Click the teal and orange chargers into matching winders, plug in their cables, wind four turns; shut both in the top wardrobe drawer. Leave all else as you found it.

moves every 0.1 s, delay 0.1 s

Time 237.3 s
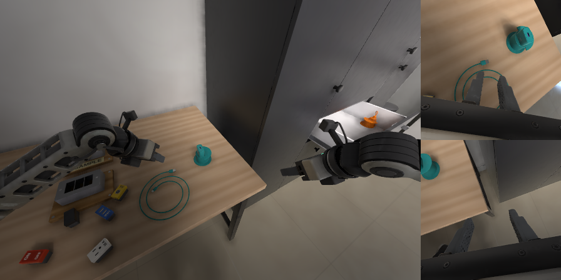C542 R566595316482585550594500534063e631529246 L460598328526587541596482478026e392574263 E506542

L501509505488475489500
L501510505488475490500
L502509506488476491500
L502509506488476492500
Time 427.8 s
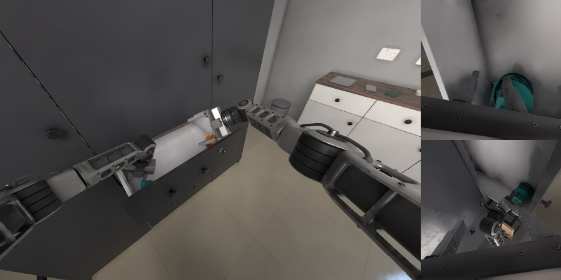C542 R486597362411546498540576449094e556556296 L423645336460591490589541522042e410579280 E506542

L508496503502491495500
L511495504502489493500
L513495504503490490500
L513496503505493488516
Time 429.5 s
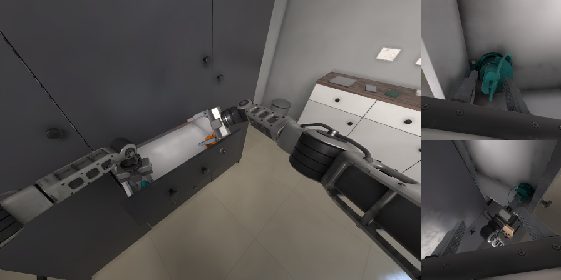C542 R486597362411546498540576449094e556556296 L433644331500600500592500540046e399579268 E506542

L500500499500501500460
L500500500500500500490
L500500500500500500490
L500500500500500500490
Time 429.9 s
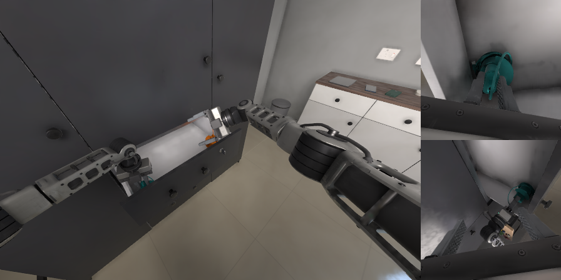C542 R486597362411546498540576449094e556556296 L433644331500600500592500538024e399579268 E506542

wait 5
L500500501500504500500
L500501502500508500500
L500501502500512500500
L499501503500516500500
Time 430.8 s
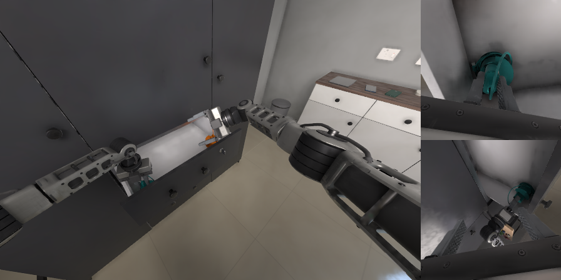C542 R486597362411546498540576449094e556556296 L433644331500600500594500535024e399579268 E506542

L498501503500517500500
L498501503500517500500
L499501503500518500500
L500501504500518500500
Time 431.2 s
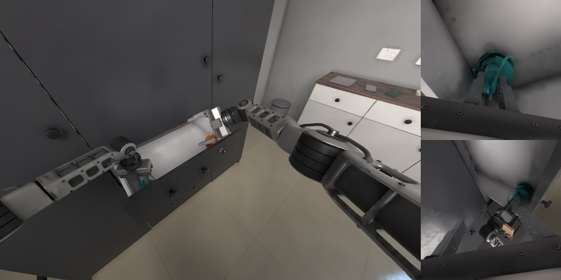C542 R486597362411546498540576449094e556556296 L432644332500600500599500512024e399577270 E506542

L500501503500517500500
L499501503500517500500
L499501503500518500500
L499501503500518500500
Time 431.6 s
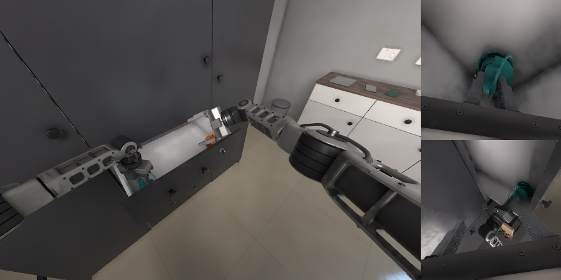C542 R486597362411546498540576449094e556556296 L432644334500600500599500486024e399576271 E506542

L500501503500517500500
L500501503500517500500
L500501503500517500500
L499501503500517500500
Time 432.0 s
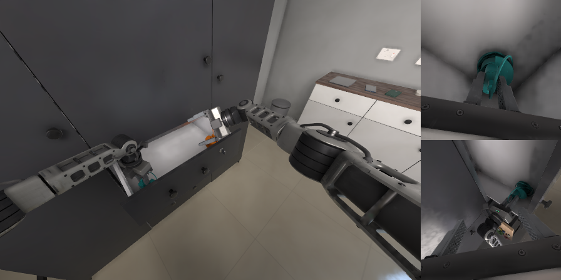C542 R486597362411546498540576449094e556556296 L432644335500600500592500460024e399575273 E506542

L499501503500518500500
L500501503500518500500
L500501502500517500500
L500501502500516499500
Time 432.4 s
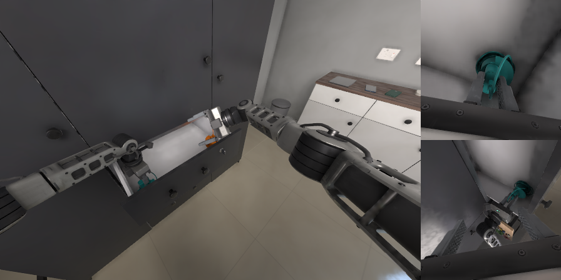C542 R486597362411546498540576449094e556556296 L431644337500600500576500435024e399574274 E506542

L499501502500513499500
L499501502501509500500
L500501501501505500500
hold
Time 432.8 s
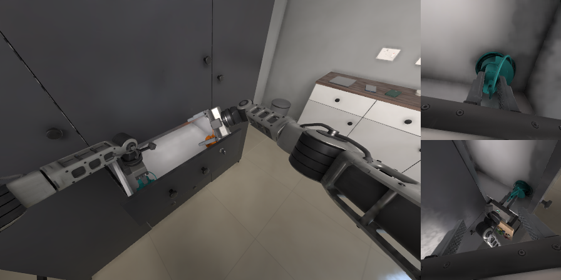C542 R486597362411546498540576449094e556556296 L431644337500600500562500422024e399573274 E506542

hold
L501501499500503500500
L502501498500506500500
L503501496500510500500
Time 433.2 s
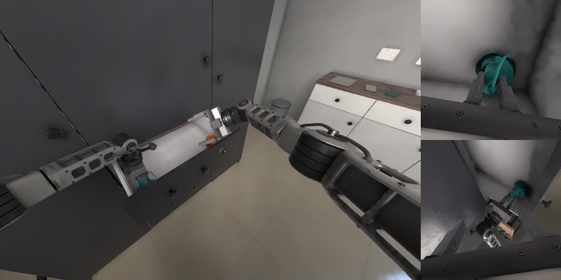C542 R486597362411546498540576449094e556556296 L431644337500600500559500419024e399573274 E506542

L504501494500514500500
L505501493500515500500
L504501493500515500500
L502501493500514500500
